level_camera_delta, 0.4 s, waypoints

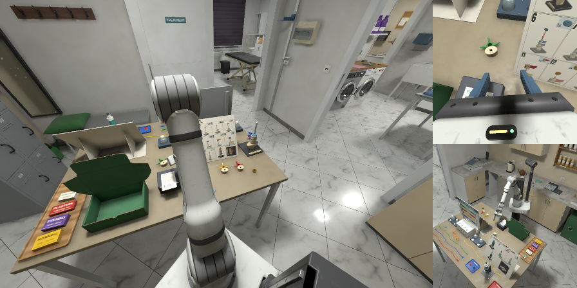R -238 617 602, -39 75 53, 80 0 60, 64. Base. Head -52 39. Camera 743, 0 63 77, 100 0 0

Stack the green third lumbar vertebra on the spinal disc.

R385578573500492501500 B500500500 E499500
